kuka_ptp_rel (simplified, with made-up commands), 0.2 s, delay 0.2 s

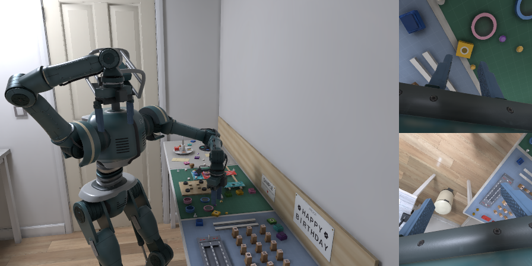R joints -9 140 45 95 -36 106 -142, 331 -251 1314, 0 0 -100, 0 100 0, 110. L joints 65 43 -74 102 72 -92 62, 453 188 881, 0 0 -100, -10 99 0, 43. Torso joints 408. Base. Camera 1089 -870 1551, -55 79 -27, 82 57 0

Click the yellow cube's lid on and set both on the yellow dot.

R: PTP_REL {A1 -0.01, A2 -0.05, A3 -0.02, A4 -0.02, A5 -0.03, A6 0.02, A7 -0.05}
L: PTP_REL {A1 -0.50, A2 -0.16, A3 -0.25, A4 -0.35, A5 -0.52, A6 0.54, A7 -0.13}
